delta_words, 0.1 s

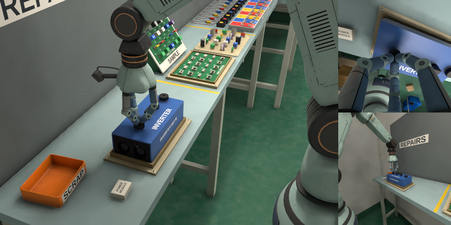R -76 498 744, 1 100 0, 54 0 84, 4, tips 0 -10 146, 8 5 147, -9 5 147. Base. Camera 613, 0 54 84, 100 0 0

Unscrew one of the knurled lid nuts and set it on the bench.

R down 1 cw 29 open 1t500501501i500500500m500500500 B500500500
